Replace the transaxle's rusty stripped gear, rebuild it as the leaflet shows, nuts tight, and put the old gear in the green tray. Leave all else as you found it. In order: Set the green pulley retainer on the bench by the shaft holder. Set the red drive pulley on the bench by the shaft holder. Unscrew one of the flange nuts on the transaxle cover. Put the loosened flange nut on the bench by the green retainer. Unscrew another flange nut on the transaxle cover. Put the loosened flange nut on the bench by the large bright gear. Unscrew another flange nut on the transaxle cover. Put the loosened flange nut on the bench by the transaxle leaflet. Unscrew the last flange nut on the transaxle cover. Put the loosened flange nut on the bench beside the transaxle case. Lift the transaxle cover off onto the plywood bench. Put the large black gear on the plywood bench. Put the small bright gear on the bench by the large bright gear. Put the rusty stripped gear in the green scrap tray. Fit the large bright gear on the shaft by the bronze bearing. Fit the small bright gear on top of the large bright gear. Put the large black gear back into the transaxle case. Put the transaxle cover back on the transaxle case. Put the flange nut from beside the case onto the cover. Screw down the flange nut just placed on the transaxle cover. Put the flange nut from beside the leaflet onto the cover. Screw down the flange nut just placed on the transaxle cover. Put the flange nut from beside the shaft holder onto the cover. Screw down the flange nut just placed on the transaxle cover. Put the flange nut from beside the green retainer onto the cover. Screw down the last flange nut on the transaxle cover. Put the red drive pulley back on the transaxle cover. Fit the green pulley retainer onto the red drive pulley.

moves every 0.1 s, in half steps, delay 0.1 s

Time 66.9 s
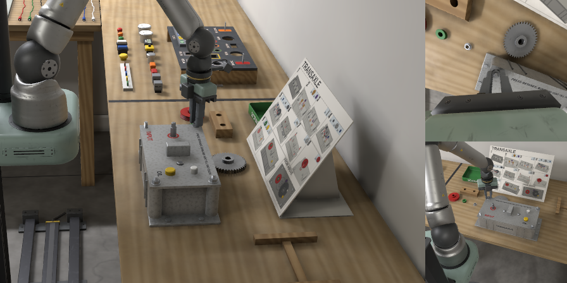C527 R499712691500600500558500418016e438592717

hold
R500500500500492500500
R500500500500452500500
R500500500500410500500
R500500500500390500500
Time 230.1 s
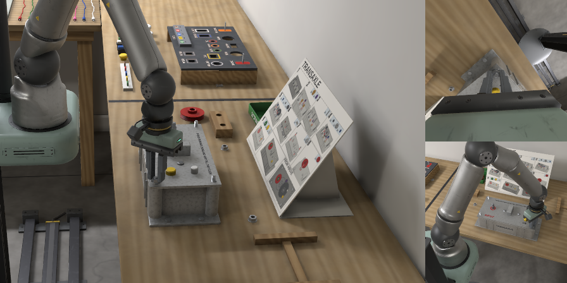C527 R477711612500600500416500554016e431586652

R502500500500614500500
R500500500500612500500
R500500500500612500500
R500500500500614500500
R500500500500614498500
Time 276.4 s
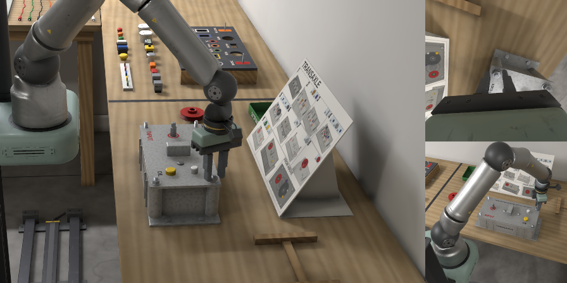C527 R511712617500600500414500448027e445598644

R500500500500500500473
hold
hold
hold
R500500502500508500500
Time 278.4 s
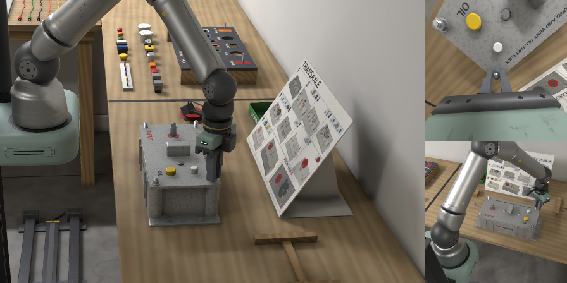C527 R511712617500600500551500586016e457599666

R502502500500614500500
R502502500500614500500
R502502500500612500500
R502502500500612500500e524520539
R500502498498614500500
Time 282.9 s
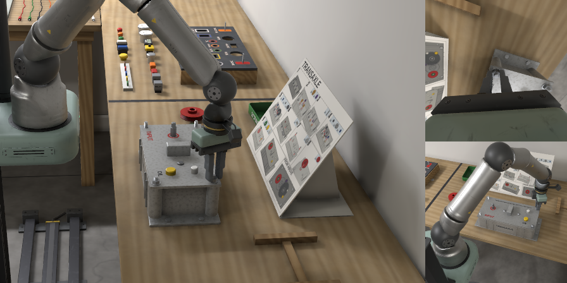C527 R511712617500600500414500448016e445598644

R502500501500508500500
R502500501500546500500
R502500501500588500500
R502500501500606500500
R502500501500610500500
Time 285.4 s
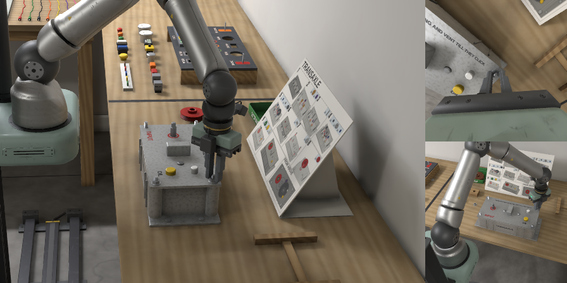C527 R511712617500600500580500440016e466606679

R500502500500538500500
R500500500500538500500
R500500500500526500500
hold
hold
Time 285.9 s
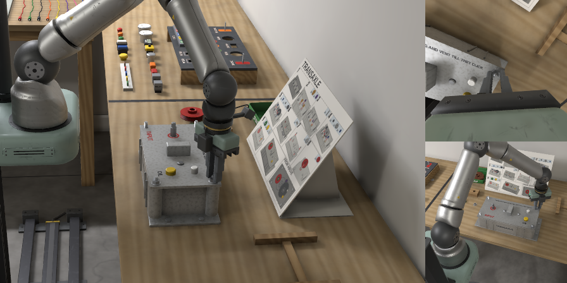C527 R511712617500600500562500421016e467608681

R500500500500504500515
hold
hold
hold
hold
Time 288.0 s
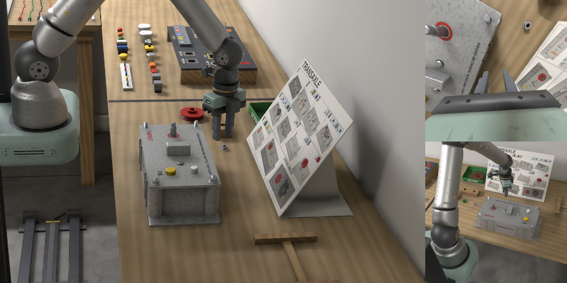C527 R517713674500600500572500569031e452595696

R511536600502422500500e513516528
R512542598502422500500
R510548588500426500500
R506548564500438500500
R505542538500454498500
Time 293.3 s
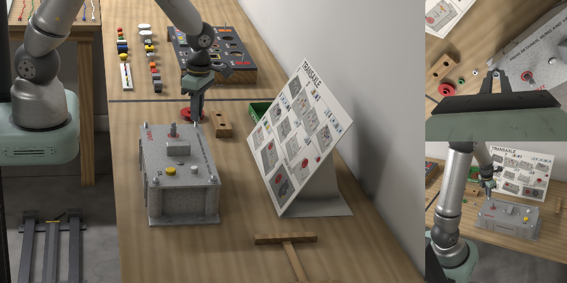C527 R499708691500600500458500409016e438585673

R500510500
R500510500
R500510500
R500508500
R500508500
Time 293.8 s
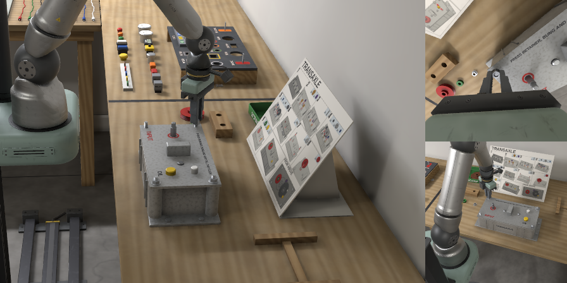C527 R499710691500600500458500409016e440586673

R500508500
hold
hold
R500504502500548500500
R500504502500596500500
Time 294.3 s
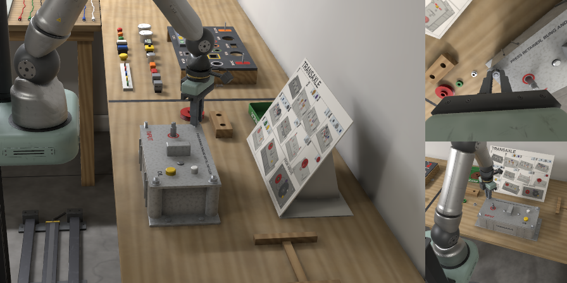C527 R499711690500600500453500412016e440586673

R500504502500612500500
R500504502500614500500
R500504502500616500500
R500504502500616500500
R500504502502614500500
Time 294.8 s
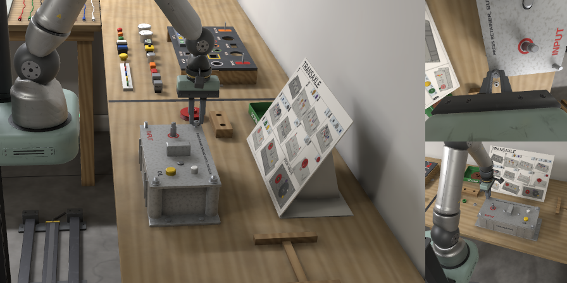C527 R499711690500600500401500488016e440585680

R500504502502614500500
R500504502500616500500
R500504502500616500500
R500504502502616500500
R500504502502616500500
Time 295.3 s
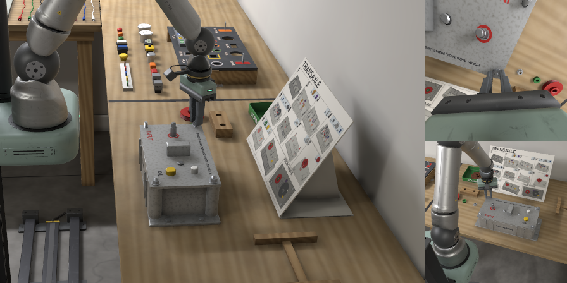C527 R499711690500600500452500588016e439585688

R500504502500616500500
R500504502500614500500
R500504502502614500500
R500504502502614500500
R500504502500616500500
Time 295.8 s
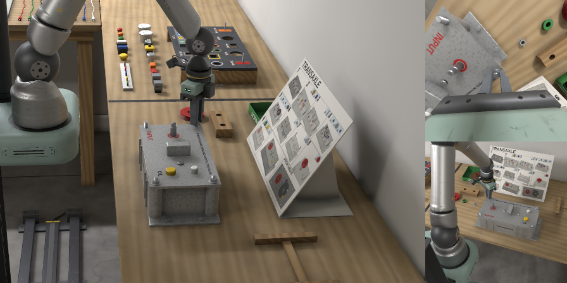C527 R499711690500600500556500583016e438586695

R500504502500616500500e500508539
R500504502502616500500
R500504502500614500500
R500504502500614500500
R500504502500614500500
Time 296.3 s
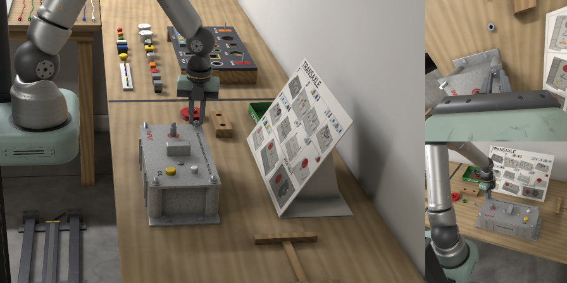C527 R499711690500600500599500489016e438588705

R500504500500616500500
R500504500500608498511
R500504500500566500500
R500504500500524500500
R500500500
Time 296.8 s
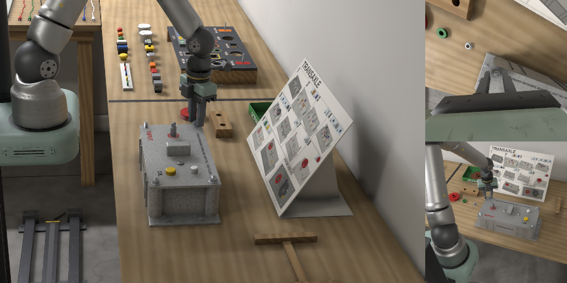C527 R499712691499600500558500418027e438591714

R500498500500492500500
R500500500500452500500
R500500500500408500500
R500498500500390500500
R500498500500386500500
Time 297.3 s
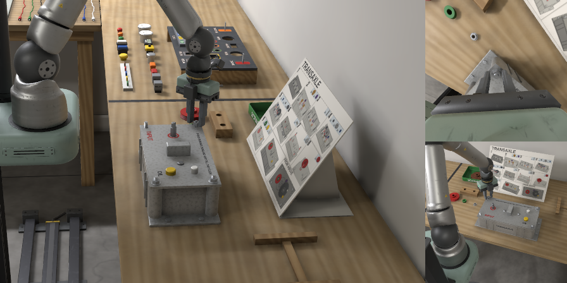C527 R499712691500600500583500444027e438589710

R500500500500386500500
R500500500500386500500
R500500500500388500500
R500500502500388500500
R500500500500386500500
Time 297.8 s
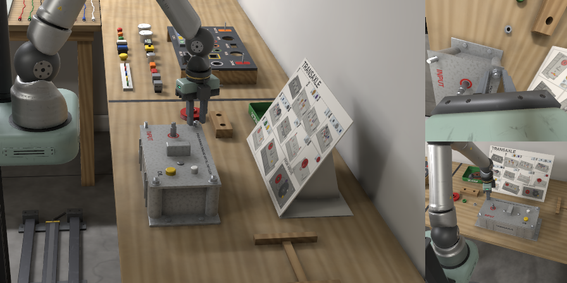C527 R499712691500600500582500557027e438587700

R500500500500386500500
R500498500500386500500
R500498500498388500500e501498481
R500500500498388500500
R500500502500386500500
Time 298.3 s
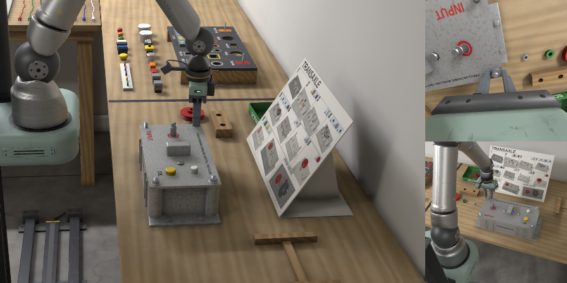C527 R499712691500600500487500599027e439585692

R500500498500388500500
R500500500500388500500
R500500502500388500500
R500500500498386500500
R500500498498386500500
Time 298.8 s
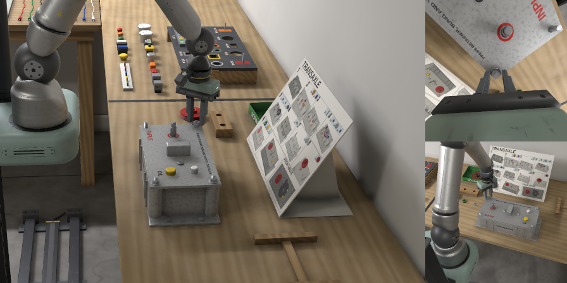C527 R499711691500600500406500535027e439585684

R500500500500388500500
R500500500500388500500
R500500500500388500500
R500500500500386500500
R500498500500394500500
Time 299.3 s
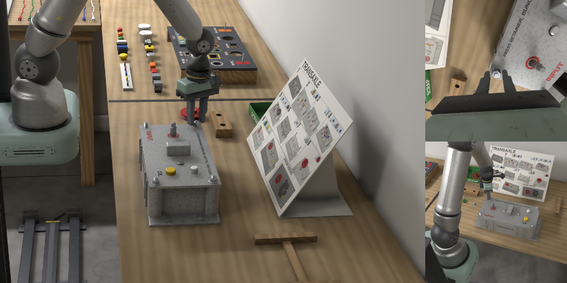C527 R499711691500600500426500433027e440586676

R500498500500436500500
R500500500500480500500
hold
hold
R500500500500500500473
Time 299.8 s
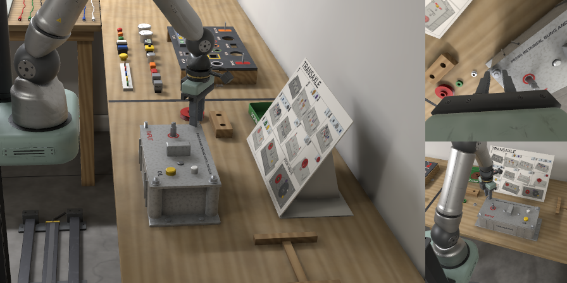C527 R499711691500600500458500409027e440586672

hold
hold
hold
R500500502500526500500
R500500502500572500500
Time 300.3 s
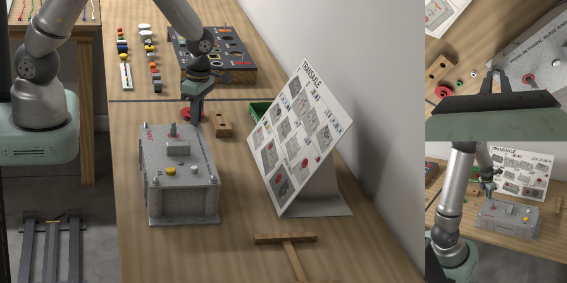C527 R499711690500600500455500411016e440586672

R500500502500604500500
R500500502502614500500
R500500502500614500500
R500500502500614500500
R500500500500614500500
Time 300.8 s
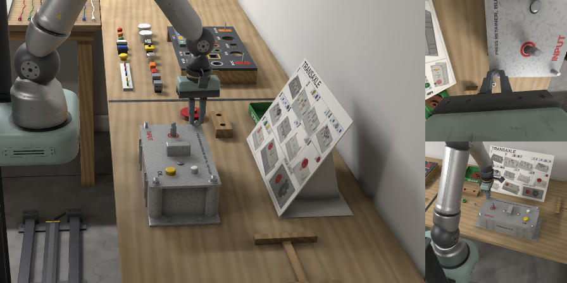C527 R499711691500600500401500488016e440585679

R500500500500614500500e496498534
R500500500500614500500
R500500500500612500500
R500500500500612500500
R500500500500614500500
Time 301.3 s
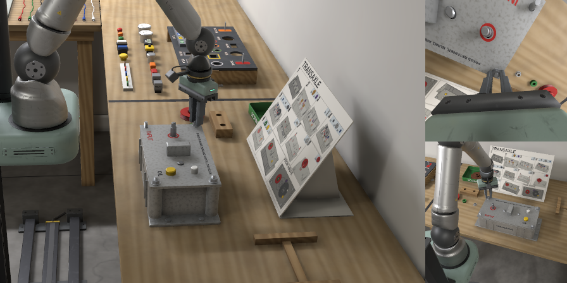C527 R499711691500600500435500576016e439585687

R500500500500614500500
R500500500500614500500
R500500502500614498500
R500500502500612500500
R500500502500612500500
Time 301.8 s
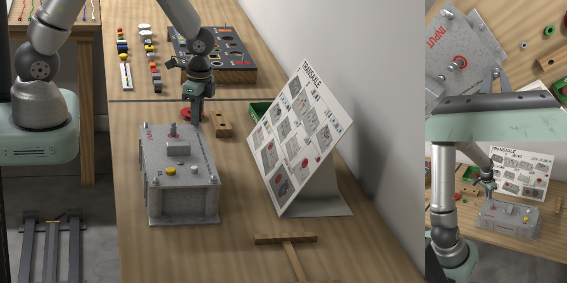C527 R499711690500600500548500588016e439586695

R500500502500612498500
R500500502500614500500
R500500502502614500500
R500500502500612498500e498510540
R500502502500612500500
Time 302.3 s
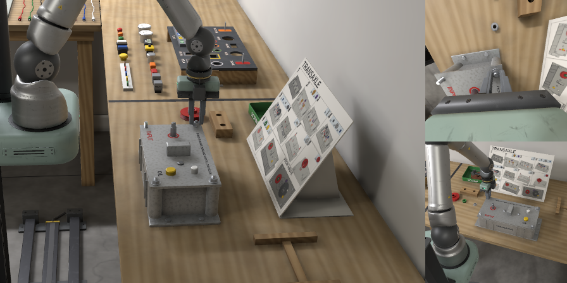C527 R499711690500600500600500498016e438587703

R500502502500614500500
R500502502500614500500
R500500502500586498511
R500500502500540498500
R500502498500510500500
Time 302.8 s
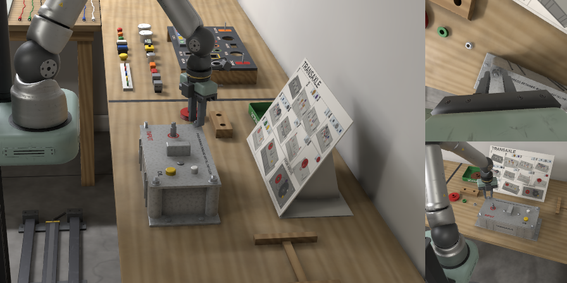C527 R499711691500600500559500419027e438591714

hold
R500500500500474500500
R498500500500428500500
R500500500500396500500
R502500500500386500500
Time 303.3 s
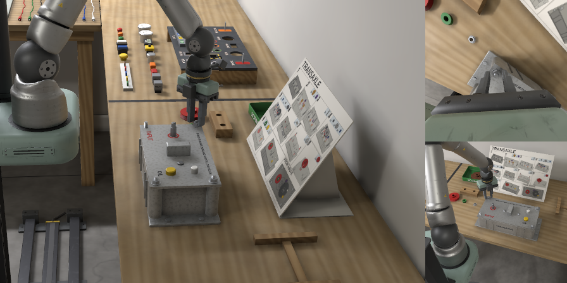C527 R499712691500600500583500444027e438590711

R500500500500386500500
R500500500500388500500
R500500500500388500500
R500498500500386500500
R500498500500386500500
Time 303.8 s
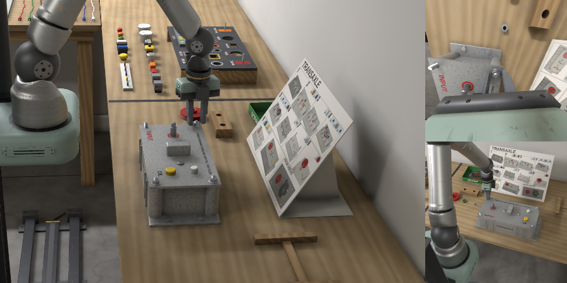C527 R499712691500600500588500548027e438587701

R500500500498388500500
R500500500498388500500
R500500500500388502500
R500500500500388502500
R500500500500386500500
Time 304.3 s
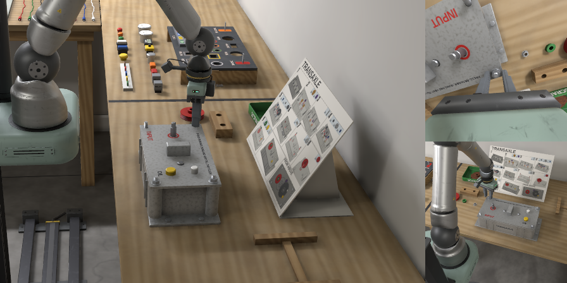C527 R499712691500600500499500600027e439585692

R500500500500386500500
R500500500500386500500
R500500500500388500500e501500481
R498500500500388500500
R500500502500386500500
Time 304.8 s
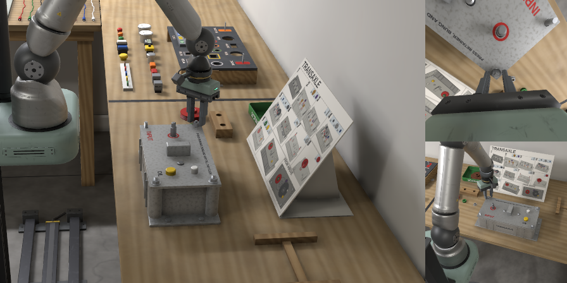C527 R499711691500600500411500545027e439585685

R500500500500386500500
R500500500500388500500
R500500500500388500500
R500500500500386500500
R500500500500386498500
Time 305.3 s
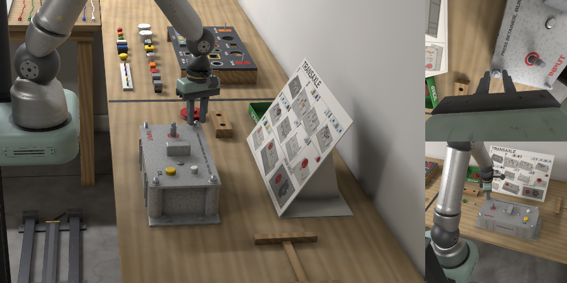C527 R499712691499600500419500441027e440586677

R500500500500412498500
R500500500500460500500
hold
hold
R500500500500502500473
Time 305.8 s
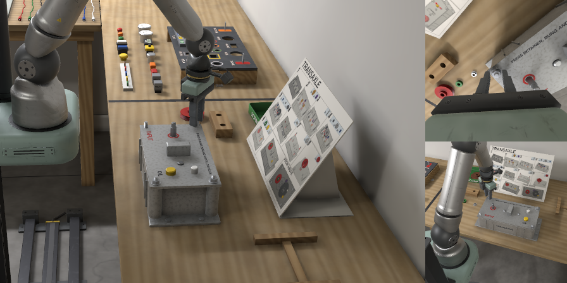C527 R499712691500600500458500409027e441586673

hold
hold
hold
R502500501500508500500
R502500501502548500500
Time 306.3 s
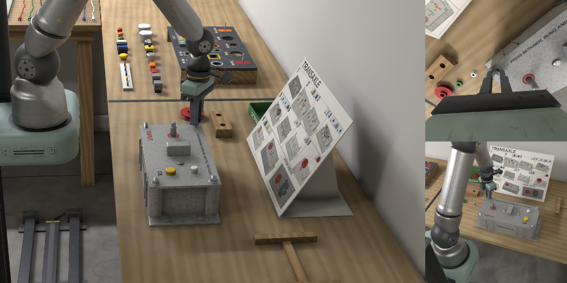C527 R499712690500600500458500409016e441586673

R502500501502592500500
R500500502500610500500
R500500502500614500500
R500500502500614500500
R500500500500614500500
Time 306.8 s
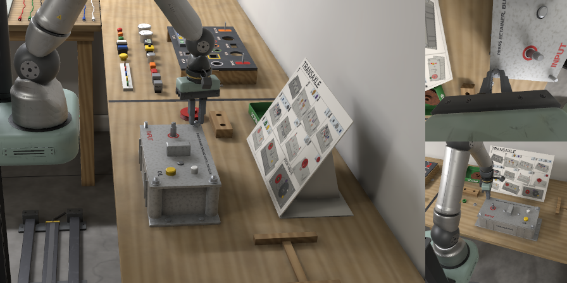C527 R499712691500600500402500478016e440586678

R500500500500614500500
R500500500500614500500
R500500500500612500500
R500500500500614500500
R500500500500614500500
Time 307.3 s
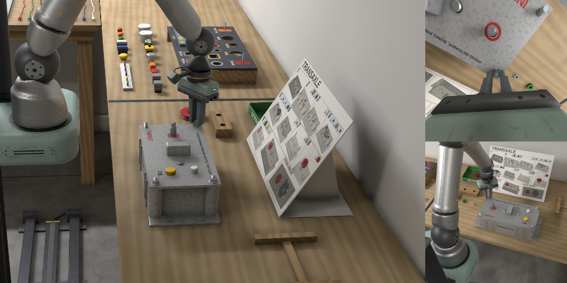C527 R499712691500600500435500576016e439585686

R500500500500612500500
R500502500500612500500
R498502500502614500500e497504536
R499502502502614500500
R499502502500614500500
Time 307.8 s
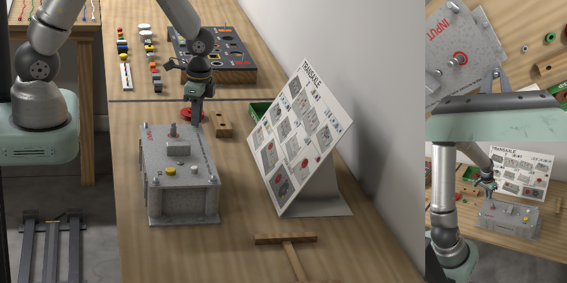C527 R499712690500600500538500593016e439586694

R499502502500614500500
R499502502500612500500
R500502502500612500500
R500502502502612500500
R500502502502614500500
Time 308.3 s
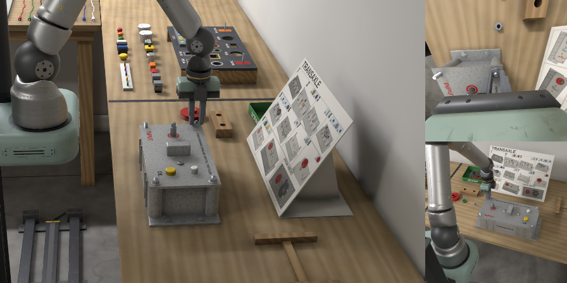C527 R499712690500600500600500510016e438588703

R500502502500614500500
R500502502500612500500
R500502502500606500511
R500502502500566500500
hold
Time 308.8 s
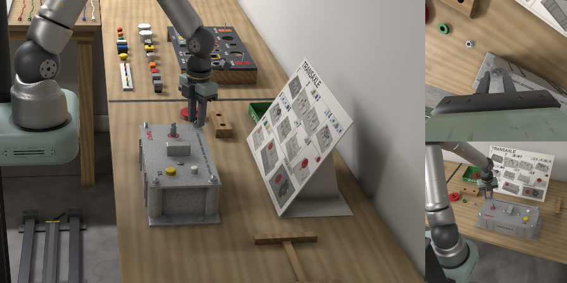C527 R499712691500600500560500420027e438591713

hold
R500500500500492500500
R500500500500452500500
R500500498500408500500
R500500498500390500500
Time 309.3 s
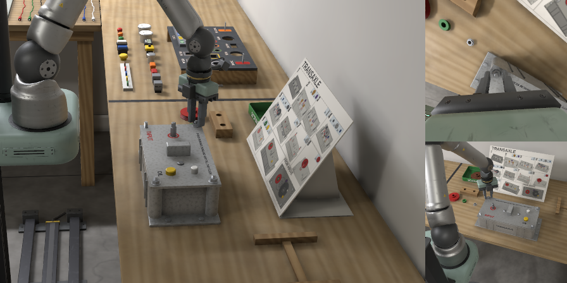C527 R499712691500600500570500428027e438591713

R500498502500388500500
R500498500500386500500
R500500500500386500500
R500500500500386500500
R500500500500386500500
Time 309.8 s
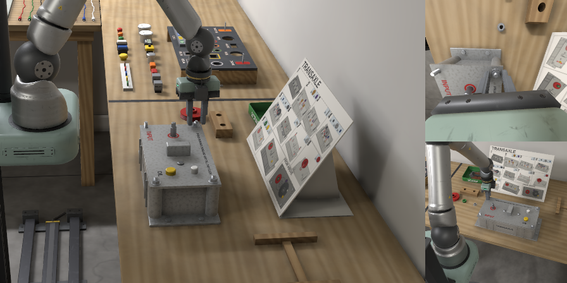C527 R499712691500600500593500538027e438587702

R500500500500388500500
R500500500500388500500
R500500500500388500500
R500500500500386500500
R500500500500386500500
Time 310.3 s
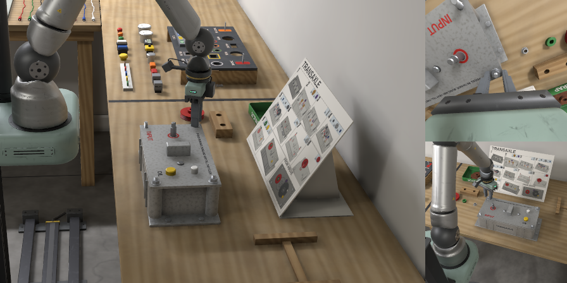C527 R499712691500600500509500600027e439586693

R500500500498388500500
R500500500498388500500
R500500502500388500500
R500500500500388500500
R500500500500386500500
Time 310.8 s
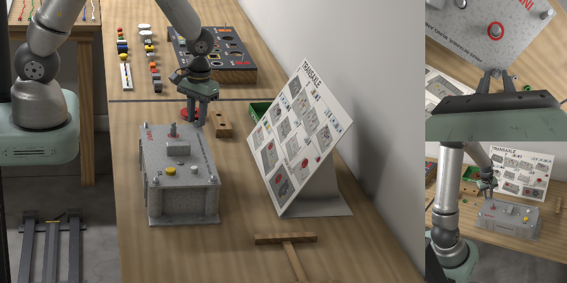C527 R499712691500600500422500563027e439585685

R500500500500386500500
R500500500500388500500e503502481
R500500500500388500500
R500500500500386500500
R500500498500386500500
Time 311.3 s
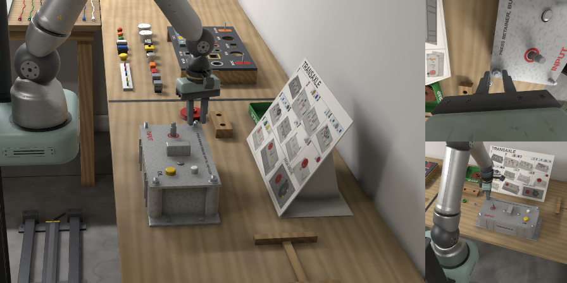C527 R499712691500600500408500461027e440586678

R500500500500394500500
R500500502500436500500
R500500500500480500500
hold
hold
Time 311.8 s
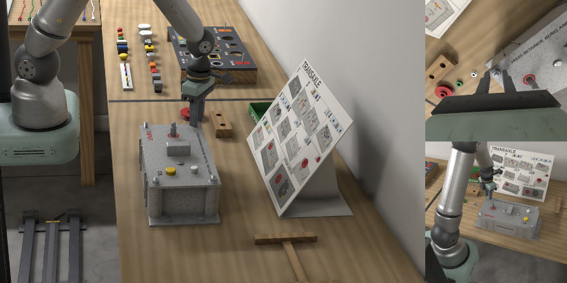C527 R499712691500600500458500409027e441586672

R500500500500500500473
hold
hold
hold
R500500502500526500500
R500500502500574500500
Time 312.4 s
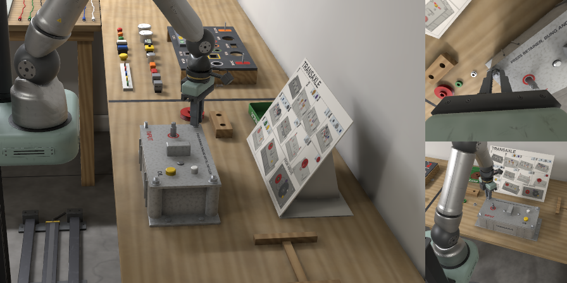C527 R499712690499600500458500409016e441586672

R500502502500604500500
R500502502500612500500
R500502502500614500500
R500502502500616500500
R500502502500614500500
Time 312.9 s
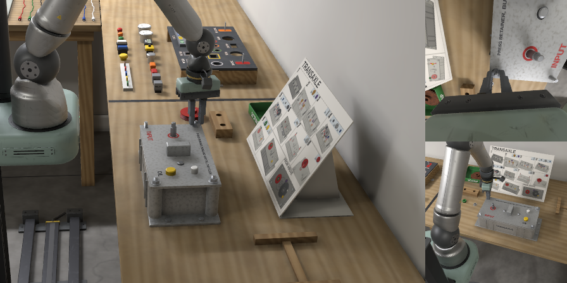C527 R499712690500600500403500477016e440586679

R500502502500614500500
R500502502500614500500
R500502502500614500500
R500502502500614500500
R500502502500614500500
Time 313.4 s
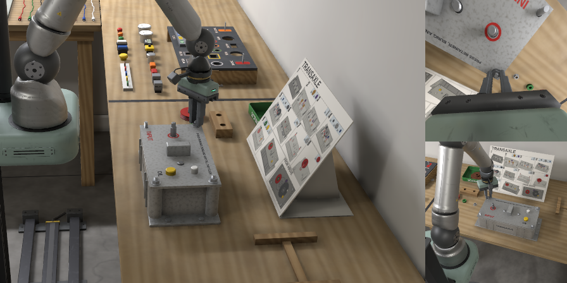C527 R499712690500600500435500576016e439585687

R500502502500614500500
R500502502500616500500
R500502502500614500500
R500502502500614500500
R500502502500614500500
